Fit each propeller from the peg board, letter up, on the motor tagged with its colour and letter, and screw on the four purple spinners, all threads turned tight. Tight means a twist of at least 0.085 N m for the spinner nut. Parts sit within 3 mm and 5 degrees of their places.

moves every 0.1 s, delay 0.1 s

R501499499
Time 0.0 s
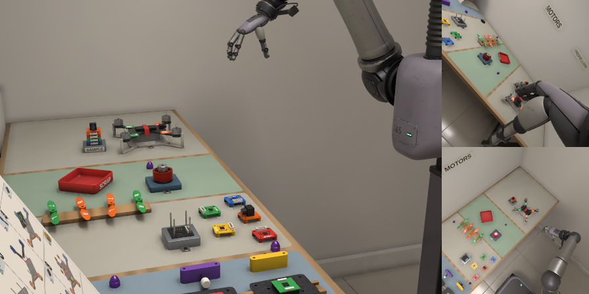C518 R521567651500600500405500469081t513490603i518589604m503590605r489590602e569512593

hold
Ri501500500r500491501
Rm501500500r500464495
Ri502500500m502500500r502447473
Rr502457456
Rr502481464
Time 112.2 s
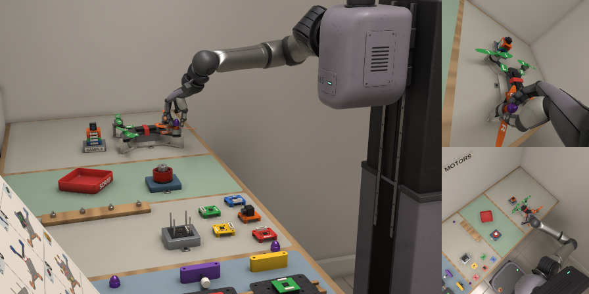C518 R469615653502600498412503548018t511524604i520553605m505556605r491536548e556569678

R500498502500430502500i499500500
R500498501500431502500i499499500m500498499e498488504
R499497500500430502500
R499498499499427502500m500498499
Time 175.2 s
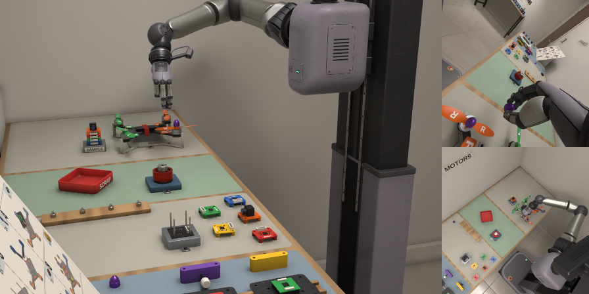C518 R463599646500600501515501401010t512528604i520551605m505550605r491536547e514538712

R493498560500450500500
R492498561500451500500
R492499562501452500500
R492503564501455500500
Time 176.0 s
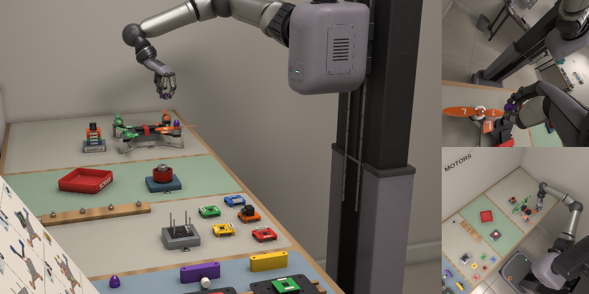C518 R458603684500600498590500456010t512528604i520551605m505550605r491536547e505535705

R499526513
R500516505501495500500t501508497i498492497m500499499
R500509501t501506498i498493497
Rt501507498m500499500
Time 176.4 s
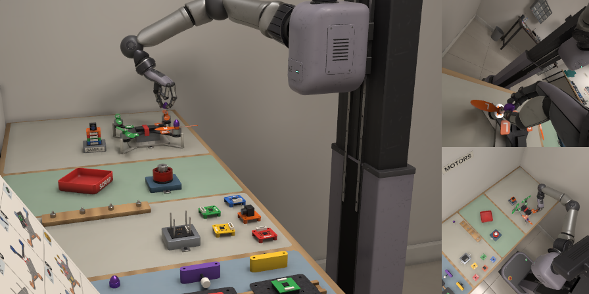C518 R458611689500600500595500469010t512528604i520551605m505550604r491536547e501537702

Rt502511497i498492497m500498500
Rt503515495i498490497m500496499
R501499499
Ri498489496
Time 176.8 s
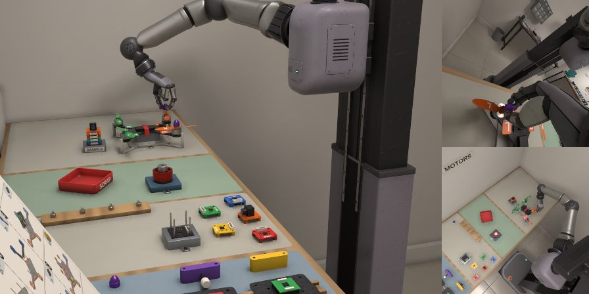C518 R458612689500600500595500469010t512528604i520551605m505550605r491536547e500537702

Rt502512496
R501499499t502511497i498490497m500497499
Rt502510497m500498499
Ri499491497
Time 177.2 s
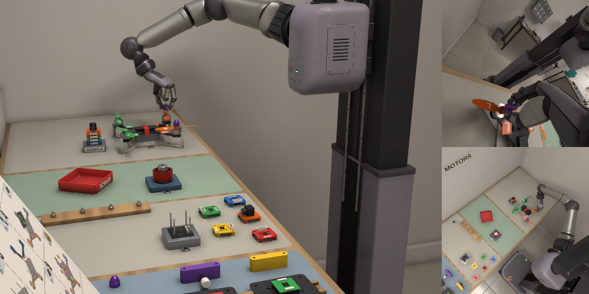C518 R458612689500600500595500469010t512528604i520551605m505549605r491536547e500537702

Rt502509497i499492497m501499499
Rt501508498
Rt501507498i498493497m501500500
R501499499m500499500
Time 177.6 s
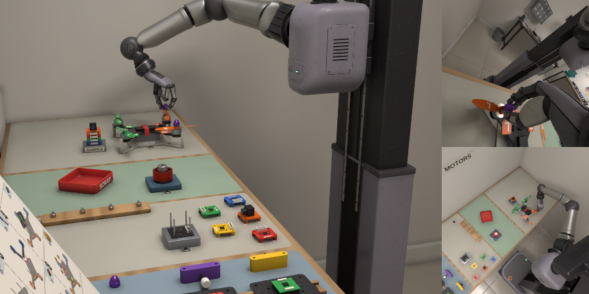C518 R458612689500600500595500469011t512527604i520551605m506550605r491536547e500537702

Rt502509498
R501499498t502510497i499493498m500497499
Rt503512497
Rt503512496
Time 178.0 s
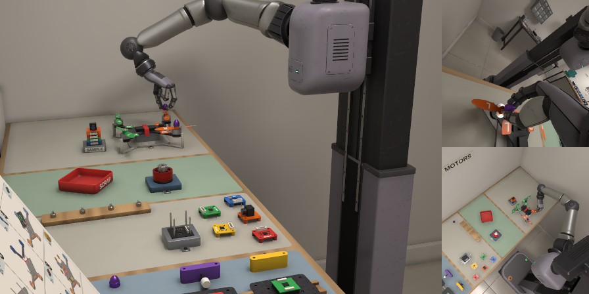C518 R458612689500600500595500469011t512527604i520551605m506551605r491536547e500537702

Rt502511496i499492497
Rt502509497
Ri498493498
R501500500t502510497i498493498
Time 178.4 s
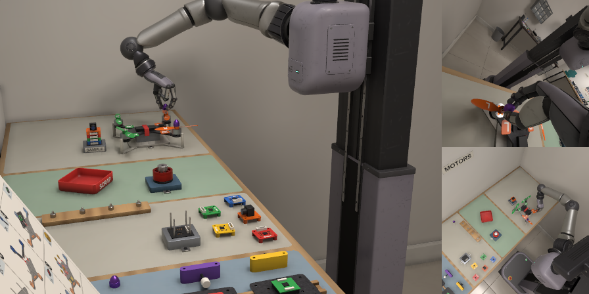C518 R458612689500600500595500469011t512527604i520550605m506551605r491536547e500537702

R502501500t502511496m499496498
R502503501t502511497i499492497
R502504500
R501504500t502512497i499491497
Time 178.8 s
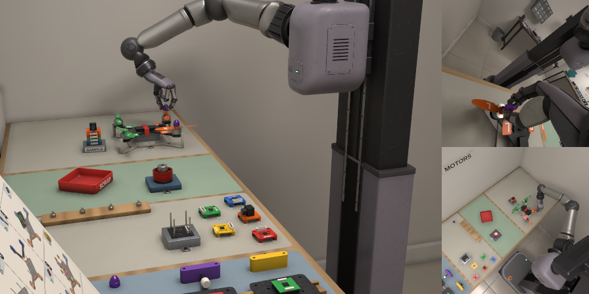C518 R458612689500600500595500469011t512527604i520551605m505550605r491536547e500537702

R501503499t502513496
R501502499500505500500t502512496
R501502499500514500500t501510497i498492497m500497499
R501501500500530500500t501509497i498493497m500498499
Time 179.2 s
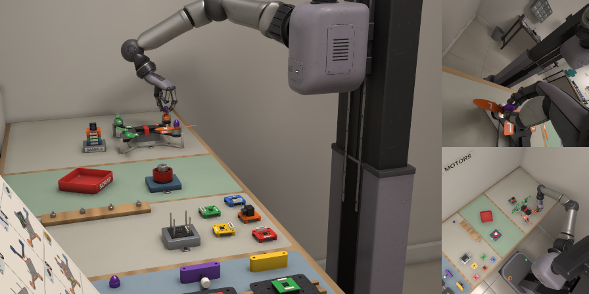C518 R458614689500600500594500467010t512527604i520551605m505550605r491536547e500537702

R501500500500549500500e524511522
R501499500500563501500t502510497
R501499500500571500500t503512496i499493498m500497499
R501499500500574500500t503513496i499492498m500496499
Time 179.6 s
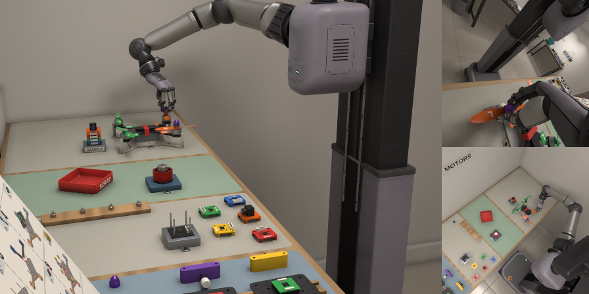C518 R458614690499600501566501425011t511527604i519551605m505551605r491536547e506540707

R501500499499575500500t504515495i499490497m500494498e571554533
R501500498499576500500t505516494i498489496m500492497
R502500498499577500500t505517494
R502500499499577500500t505516494m500494497
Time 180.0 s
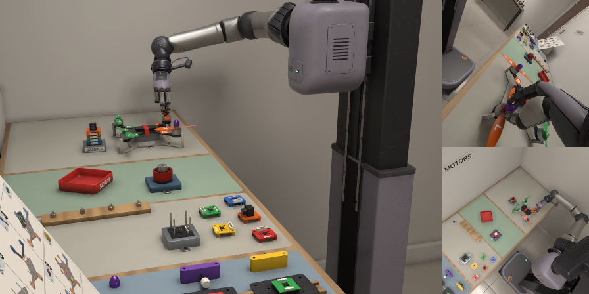C518 R458614689500600501491501400010t510528604i520550605m505550605r491536547e526554718

R502499500500577501500t505515495i498492497m500495498
R502499500500576501500t506514495i499493497e550516500
R502499499500573501500m500495498e538512498
R502500499500571502500t505513496
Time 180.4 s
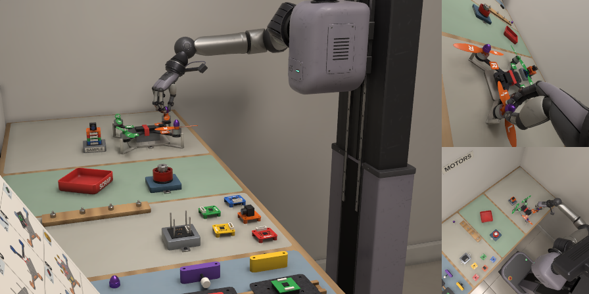C518 R458614689502600501421502439010t511528604i520550605m506551605r491536547e546565719

R501499498500571502500t505514495i498490496m499492497e509512496
R501499498501572502500t505516495i498489496m499491497
R501499497501574502500t505516494m499491496
R500500497501575501500i497488495
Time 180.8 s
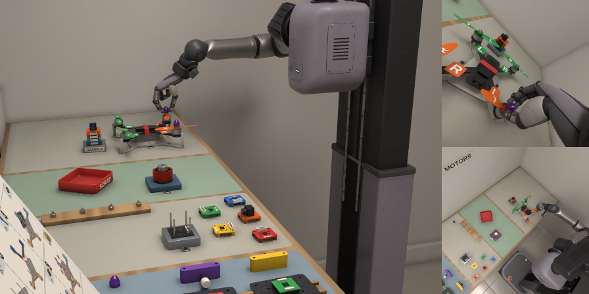C518 R459614689502600500401502511009t511529603i521551605m505551605r491536547e551568718

R500500497501576501500t505514495i497488496e437477499
R500499497502574501500
R501499498503566501500
R501498501504559500500
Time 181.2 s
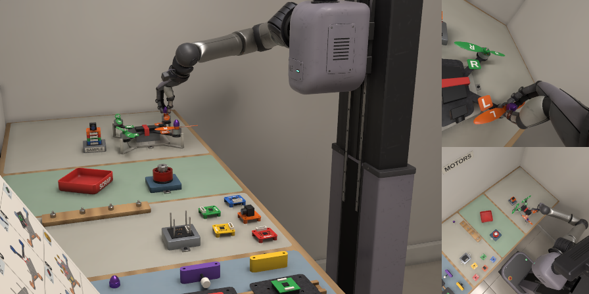C518 R458615688501600497439503579009t511531603i520551605m504554605r491536547e534563718

R502497503504555500500
R502497503503560500500m501486495
R502498501502562500500
R502498499501549500500t499513495i498490496m500491496
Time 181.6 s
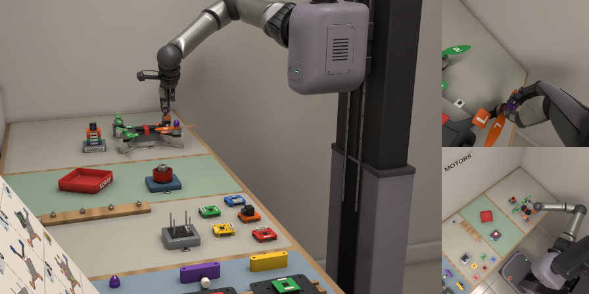C518 R458615689500600499497501600009t516529604i520550605m505551605r491536547e512538711

Rt498513496i498491497m500494498
Rt498511496i498492497m500495498
Rt498510497i498493498
R502498498500501499500t498508498i498494498m500495498
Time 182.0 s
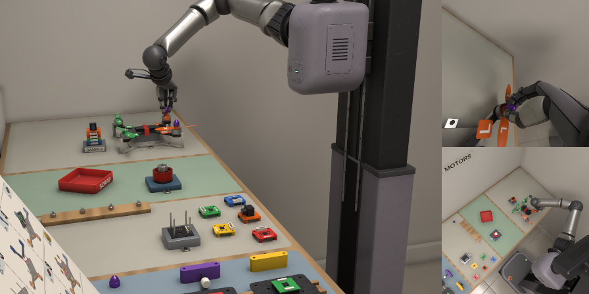C518 R458614689499600500531500595010t515528604i520550605m505552605r491536547e504533704

Rt497507498m500496498
Rt497506498
Rt497505498i499495498m500497498
Rt498504498m500496498
Rt498506498m500495498
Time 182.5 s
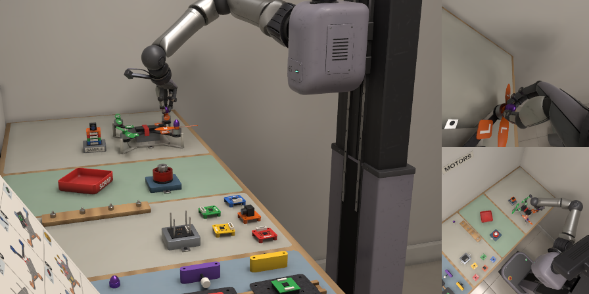C518 R458614689500600500532500595011t513528604i520550605m505552605r491536547e503533704

R503499499501499500500
Rt499502500i500498500m500499500
R503499499501498500500t500499500i500501500m500501500
R502498499500493500500t500498500i500502500m500503500
R502499499500484500500t500497500i499503500m500503500e509505509
R501499500500464500500
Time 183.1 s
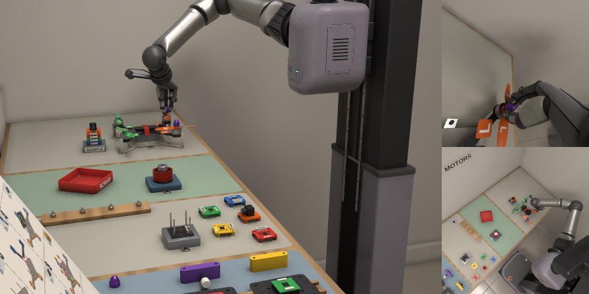C518 R458614689500600500530500595014t514526604i521553606m505554605r491536547e504533704

R501499501500446500500t500499500
R501499500500441500500i500501500r500499501e554551539
R501500496500444500500r500499503e563580535
R501500495500451501500t499501500e564589523
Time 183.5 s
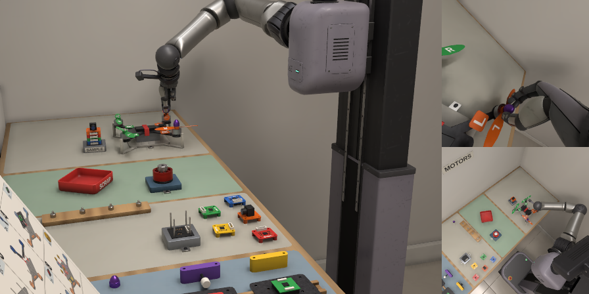C518 R458614690500600499485501599019t514523604i520554606m505556606r491536547e514539712

R500500496501451501500r500499503e563580511
R500499500501443501500t499500500r500499502e569564504
R501498502502433501500
R502498503502426501500
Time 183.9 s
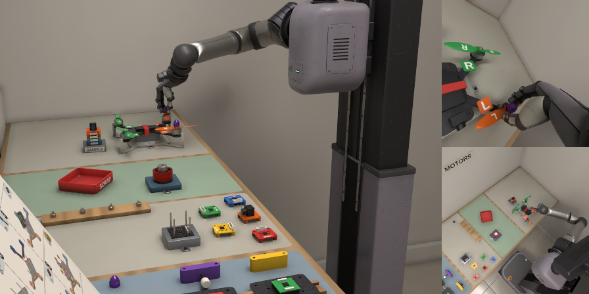C518 R458615688501600498434502575019t513524604i520555606m505557606r491535551e533564718

R502498504502423502500m500498499
R501498503501425502500
R499497502500428503500m500498499
R498497501500430503500
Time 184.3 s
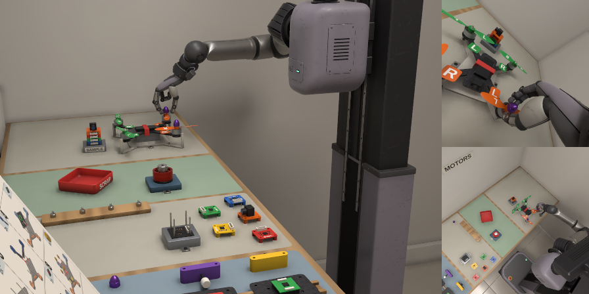C518 R459615689503600500400503504019t513524604i520555606m505556605r491534551e550568718

R498497500499431503500m500498499e481489503
R498497499499430502500
R499498498499426501500
R499498497498421501500
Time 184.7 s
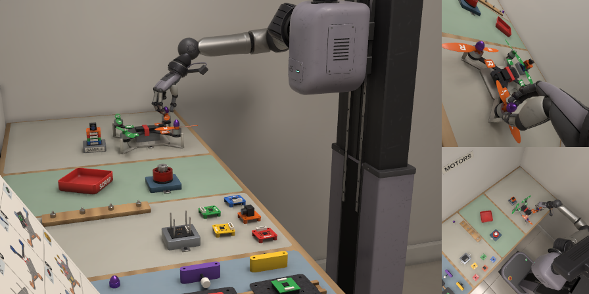C518 R459615690502600501424502435019t513524604i520555606m505555605r491534551e547564720

R499497497498418501500m500499500
R499496499498418501500
R499495500498418501500m500501501r500500501
R499496500499418501500t500499500r500500503
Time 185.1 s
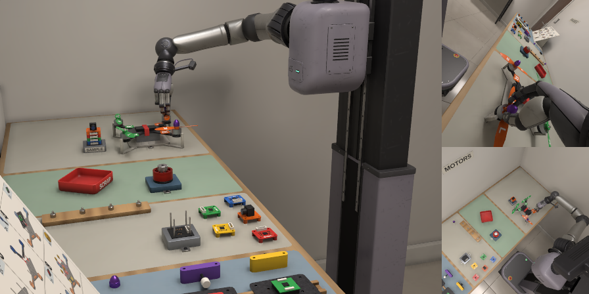C518 R459615689501600501500501400018t513524604i520555606m505555605r491534551e526553718

R499497498499418500500
R499498497499427500500r500500503
R499498497499450499500
R500499498499473499500
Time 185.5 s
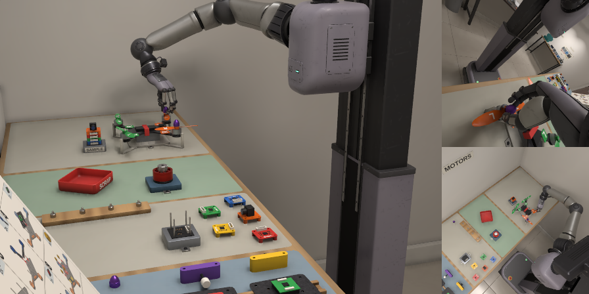C518 R458614690499600501576501435020t513523604i520555606m505556605r491534554e505540707

hold
hold
hold
hold
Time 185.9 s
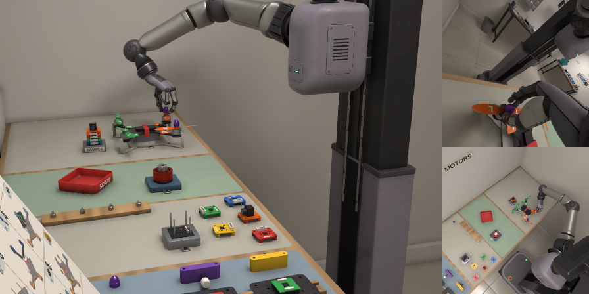C518 R458614689500600500589500455020t513523604i520555606m505556605r491534555e501538703

Rt500504500i500495500m500495500
R501499499500501500500
R501499499500504500500t500502500i500498499m500498499
R501499499500511500500t500503499i500498499m500499499
R501499499500529501500t501508498i499497499m500498499r500500498
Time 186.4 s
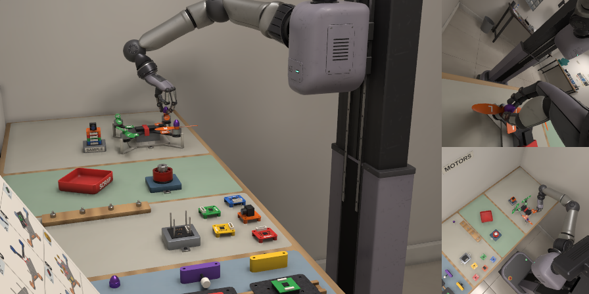C518 R458614689500600500589500454014t513525605i520551606m505552605r491534555e501538703

R501499499500549501500t501511497i499495499m500496499
R501499500500564500500t501510497m500497498r500500498
R502499500500572500500t502510497i499494498m500495498r500500498
R502500499499574500500r500500498e570552536
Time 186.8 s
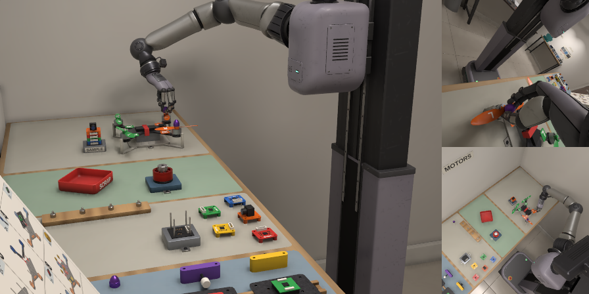C518 R458614690499600501563501422011t512527604i520551605m505551605r491534553e509541709

R501500497499575500500r500500498
R501499498499575500500r500500498
R501499499499576501500
R501499500500575501500t504511497i500496499r500501498
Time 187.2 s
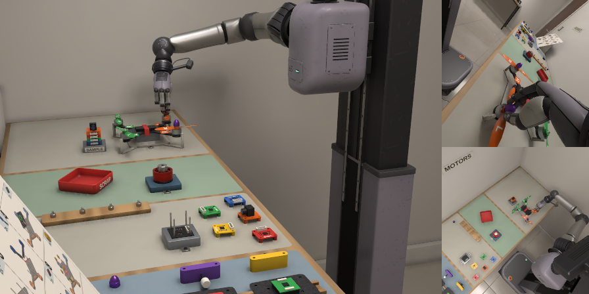C518 R458615689501600501488501401011t511526604i519549605m505550604r491534551e530557719

R501499500500574501500e554519501
R501498500500572501500e541515498
R501499499500570502500r500501498
R501499499500570502500e517514496
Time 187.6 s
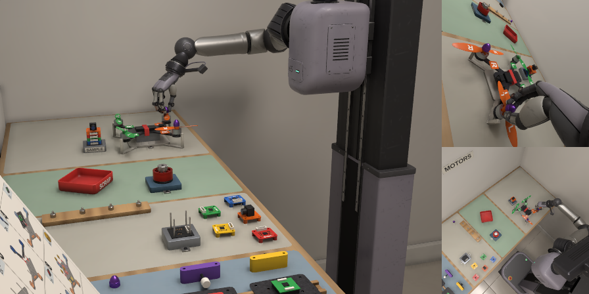C518 R458615689502600501420502440011t511527604i520550605m505551605r491535549e547565719

R501499498500570502500
R501499498500572502500
R500499498500574502500e466501498
R500499498501576501500t504508498i498494498m499493497
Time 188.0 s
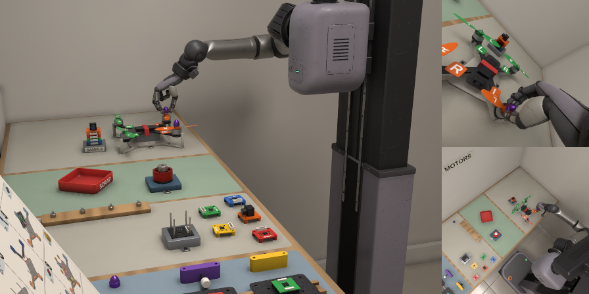C518 R459615689502600500401502511011t512528604i521551605m506552605r491536547e550569718

R500499497501576501500
R500499498503570501500
R502498502504562500500t501506498m500492497e423416488
R504497505504555500500t499503499
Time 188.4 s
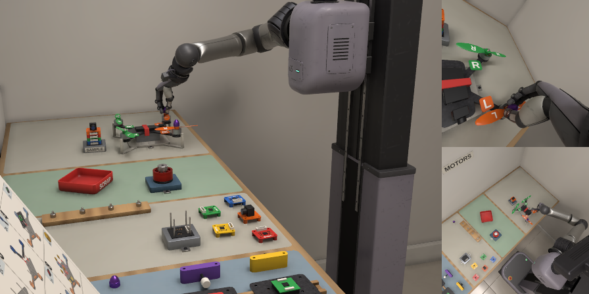C518 R458615688501600497438503578008t515532603i519549605m505556606r491536547e531561718

R505497505503554500500i500498499m500487495
R504497502502560499500t497503499
R504498500502558499500t496504499
R504498498501543499500t495506498m500492497
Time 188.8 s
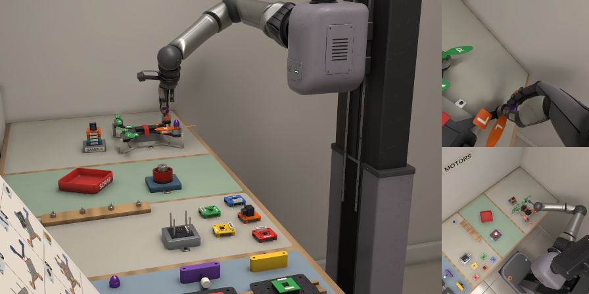C518 R457615689499600499494501600008t517529604i520548604m505552605r491536547e511538710

hold
R504498497
Rt495507498i499498500
hold
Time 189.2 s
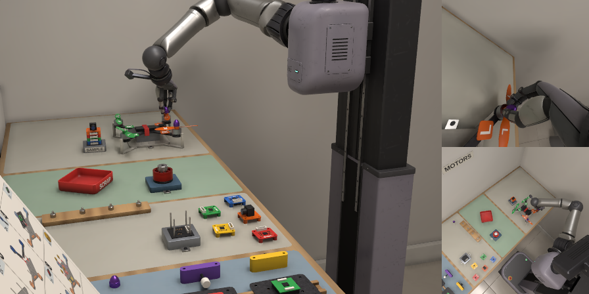C518 R458615690499600500531501595009t516529604i520548604m506552605r491536547e504534705

hold
Rt496504498i500498499m499495498
R503498498501498499500t500501500i500499500m500499500
R503498498501493499500t500499500i500501500m500501500
R503499498501485499500t500498500i500502500m500503500e507505507
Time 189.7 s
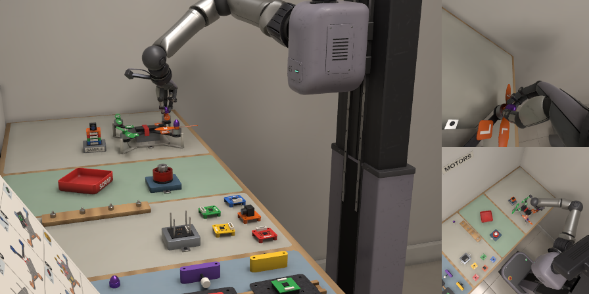C518 R458615689499600500531500595011t516527604i520550605m506552605r491536547e504534704

R502499500500465499500t500497500i500502500
R502499501500446499500i500501499m500502500
R501499499500437500500
R501500495500438501500e568580535
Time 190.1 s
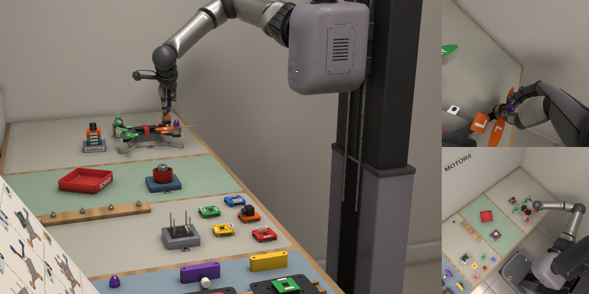C518 R458614690501600500493501600017t517524604i520553605m506555605r491536547e509536709

R501501494500441501500e571587523
R500500497500438501500t499501499i500501500r500500501e576577512
R501498502502431501500t499501500i499500500
R502497504502425502500
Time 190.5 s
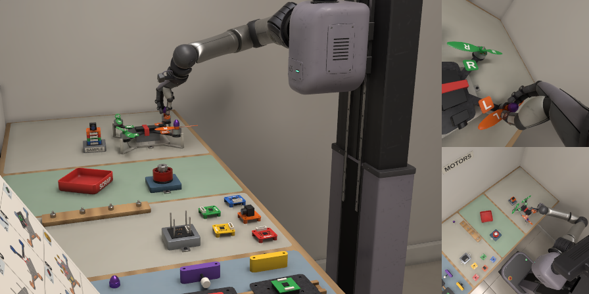C518 R458615688501600497432503573019t516524604i521554605m506558606r491536548e530560718

R502497504502423502500m500497499e558516500
R501497504502425503500m500497499
R500497503501427503500
R499498502500430503500m500496499e502487504
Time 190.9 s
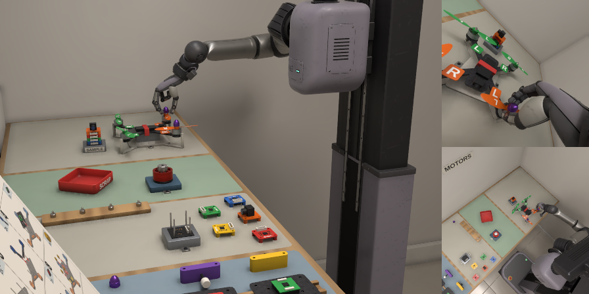C518 R459615689503600500400503500018t516525604i520554605m506557606r491536548e550568719

R498498501500431502500m500497499
R498497500499431502500e473491502
R499497498499427502500
R499497497498422501500m501498499
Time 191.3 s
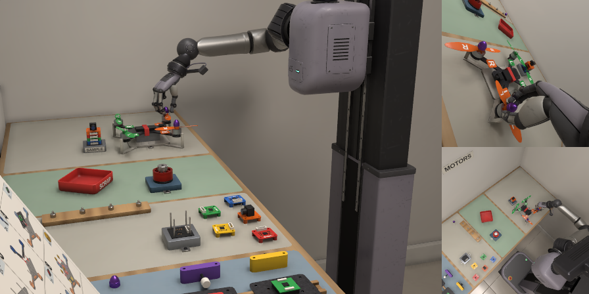C518 R459615690502600501426502432018t516525604i520555605m506555605r491536548e547564720

R499497497498419501500
R499497499498418501500
R499496500498418501500
R499495500499418501500t499500500m499501501r500499502
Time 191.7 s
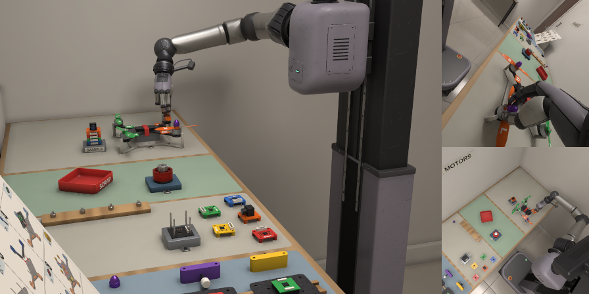C518 R459615689501600501504501400017t516525604i520554605m507554604r491536548e528555718

R498496499499418501500m499502501
R499497497499422500500
R499499497499442499500t499499500r500499501
R500499497499466499500t498499500i500501500r500499503
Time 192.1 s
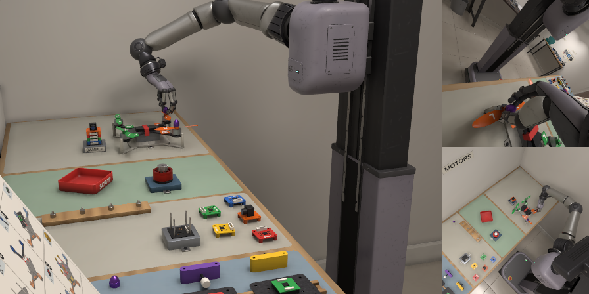C518 R458615690499600501579501438018t515525604i520554605m506555605r491535550e506540707

hold
Rr500500503
hold
hold
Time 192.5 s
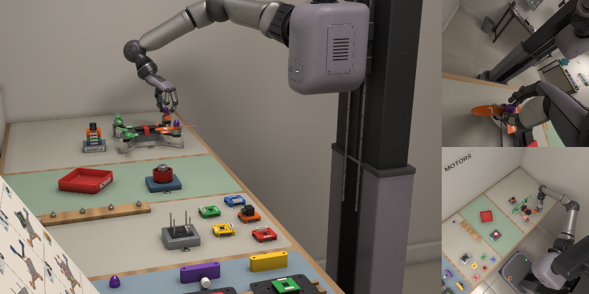C518 R458615689500600500589500455019t513524604i520555605m506555605r491534553e501538703

Rt499504500i500497500m500496500r500499502
R500499499500501500500i500496500m500495500
R500499500500504500500t499500500
R501499499500511500500t500503499i500501500m500500499
R501499499500529500500t500508498i500499500m499499499r500501498
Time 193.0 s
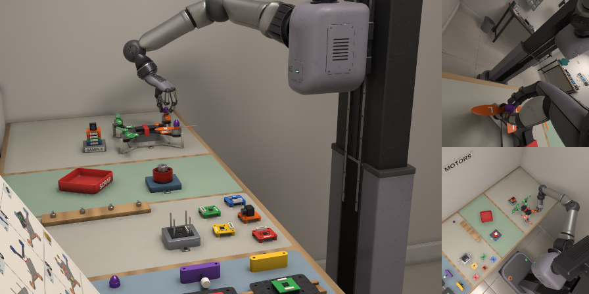C518 R458615689500600500589500455014t513525605i520552605m506552605r491533555e501538703

R501499500500549501500t500507498i500500499r500500497
R502499500500564500500t500505499i500499500
R503499500500572500500t501505499i500498500m500498500r500500498
R502499498499574500500t502506499i499497500m500497499r500500498e571552537
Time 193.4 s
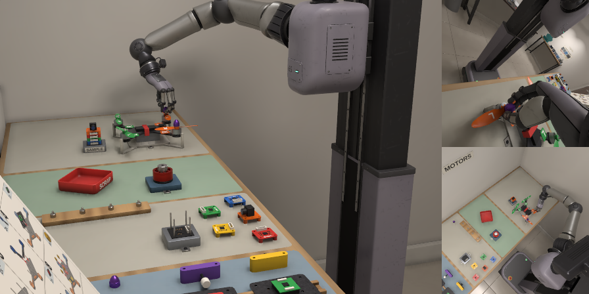C518 R458615690499600501563501422013t512527604i520553605m505552605r491534553e508540709

R501500497499575500500t502507498i499497499m500495498r500500498
R500500498499575500500t502508498r500500498
R500499499499576501500t503510497r500501498
R501498499500575501500t503511496m500496498r500501498
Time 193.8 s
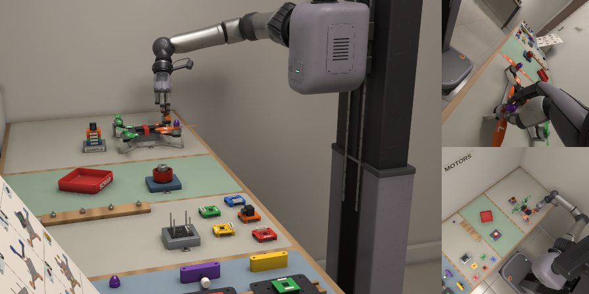C518 R458615689500600501488501401012t512527604i519551605m505551605r491534551e530557719

R501498500500574501500r500501498e554519501
R501498499500572501500t502510497e542515498
R500498499499570502500i500497499m500494498r500501499
R500498498500570502500t502508498r500501499e516514496
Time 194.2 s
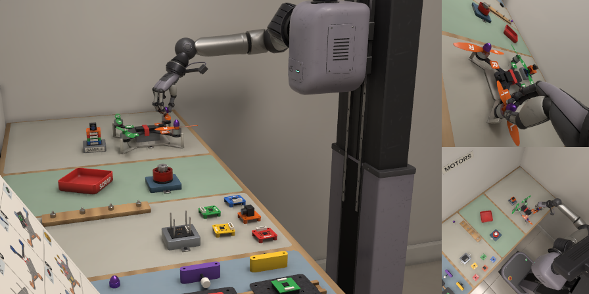C518 R459615689502600501420502440011t512529603i519552605m505552605r491535548e547565719

R500498498500571502500
R500498498500572502500
R499499498501574502500e466501499
R499499498501575501500
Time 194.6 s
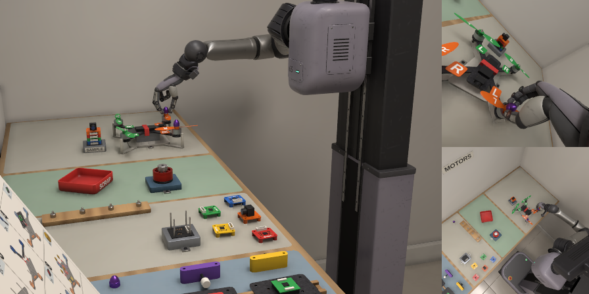C518 R459615689502600499401502511011t512529604i520552605m505553605r491536547e550569718

R499499498501576501500
R500499499502569501500
R501497502504560501500e425414489
R503497504504551500500t501504499e433412479
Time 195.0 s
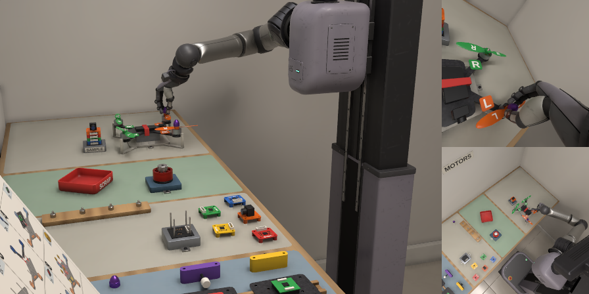C518 R458615688500600496438503578010t513531603i520551604m505556606r491536547e532562718

R503497505504547499500i499499500e443426472
R503498503502553499500t498504499m499488495
R503498501501559499500t497507498i499497500
R502498499501549499500i500497499
